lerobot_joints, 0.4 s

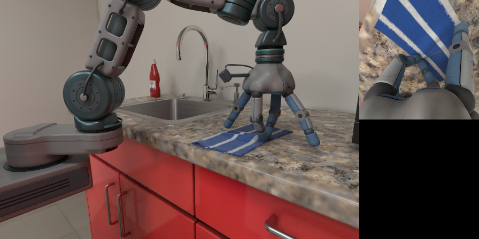R joints 44 3 20 92 0 68 -47, 452 -410 935, 0 0 -100, 100 0 0, 0, tips 0 -8 158, 106 0 152, 0 8 158, -105 0 152. Torso joints 524. Camera -50 -664 1096, 65 72 -23, 74 -68 -3
{"j1.pos": 44.2, "j2.pos": 2.8, "j3.pos": 19.9, "j4.pos": 92.1, "j5.pos": 0.2, "j6.pos": 68.2, "j7.pos": -47.2, "grip.pos": 0, "thumb_x.pos": 0.0, "thumb_y.pos": -8.2, "thumb_z.pos": 158.5, "index_x.pos": 106.0, "index_y.pos": 0.0, "index_z.pos": 152.2, "middle_x.pos": 0.0, "middle_y.pos": 8.4, "middle_z.pos": 158.3, "ring_x.pos": -105.0, "ring_y.pos": 0.0, "ring_z.pos": 152.2, "t1.pos": 523.9}

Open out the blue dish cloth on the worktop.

{"j1.pos": 42.6, "j2.pos": 2.4, "j3.pos": 14.1, "j4.pos": 91.3, "j5.pos": 0.4, "j6.pos": 74.7, "j7.pos": -45.4, "grip.pos": 0, "thumb_x.pos": 0.0, "thumb_y.pos": 9.5, "thumb_z.pos": 148.4, "index_x.pos": 101.2, "index_y.pos": 0.0, "index_z.pos": 154.2, "middle_x.pos": 0.0, "middle_y.pos": -17.4, "middle_z.pos": 141.4, "ring_x.pos": -98.8, "ring_y.pos": 0.0, "ring_z.pos": 155.6, "t1.pos": 524.1}
